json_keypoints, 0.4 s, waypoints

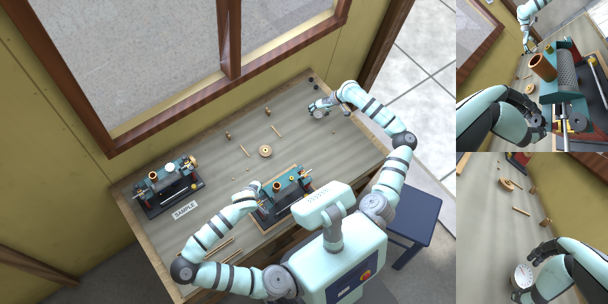R 621 -388 53, 0 0 -100, 68 73 0, 47, tips 12 10 104, 20 70 105, 5 70 105. L 439 92 163, 0 -1 -100, -62 78 -1, 14, tips 12 -25 104, 21 -53 105, 5 -51 105. Base. Camera 45 435 1609, 37 -22 -90, -55 -83 -3
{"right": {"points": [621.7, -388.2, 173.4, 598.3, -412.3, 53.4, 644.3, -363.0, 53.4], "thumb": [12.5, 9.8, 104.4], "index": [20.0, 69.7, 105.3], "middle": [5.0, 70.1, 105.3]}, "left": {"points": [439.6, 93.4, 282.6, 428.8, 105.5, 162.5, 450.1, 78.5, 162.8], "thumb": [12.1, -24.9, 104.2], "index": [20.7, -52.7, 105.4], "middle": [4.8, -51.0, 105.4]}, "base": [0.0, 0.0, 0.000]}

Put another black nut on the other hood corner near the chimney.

{"right": {"points": [622.3, -388.4, 162.3, 601.1, -410.1, 42.3, 642.7, -365.5, 42.4], "thumb": [12.6, 10.9, 104.4], "index": [20.0, 66.9, 105.3], "middle": [6.0, 67.7, 105.4]}, "left": {"points": [440.0, 93.3, 272.4, 433.5, 100.0, 152.4, 446.1, 84.0, 152.5], "thumb": [14.1, -34.9, 101.2], "index": [19.7, -47.7, 104.1], "middle": [5.4, -45.4, 103.2]}, "base": [-0.1, -0.2, 0.000]}
